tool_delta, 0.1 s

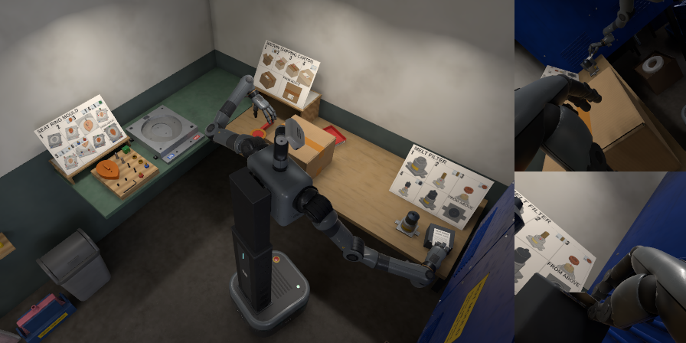R 860 1610 905, 62 48 61, 33 -88 35, 0, tips 17 40 124, 24 55 126, 6 44 75, -13 40 67. L 10 1398 1621, 16 97 -16, -72 23 65, 96, tips 17 14 121, 29 -107 123, 6 -108 124, -18 -109 120. Base. Camera 1694, -1 75 66, 100 2 0

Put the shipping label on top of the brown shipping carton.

R500500501t501511495i499490495m500500497r500500497 L500500500t500500500i500500500r500500500 B500500500
